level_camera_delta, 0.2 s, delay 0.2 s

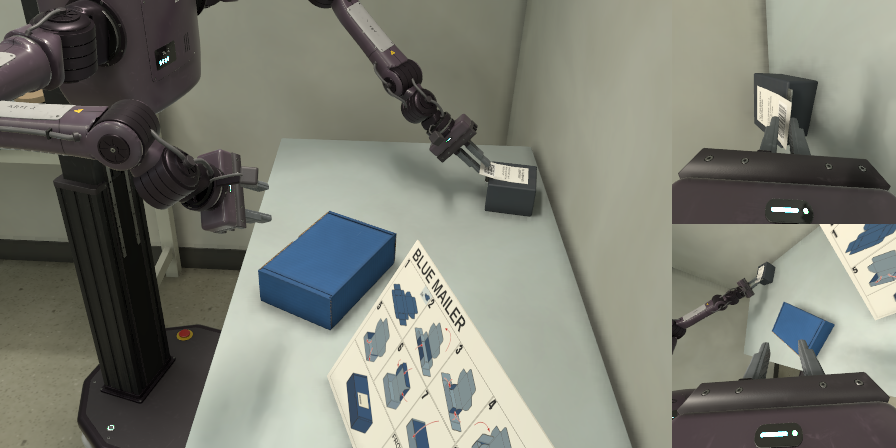R -117 578 938, 50 58 64, 11 70 -71, 40. L 347 809 1484, 74 64 -18, -62 77 15, 14. Base. Camera 1702, 0 55 84, 100 0 0

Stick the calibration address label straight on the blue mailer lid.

R499500500 L501496500500500500500 B500500500
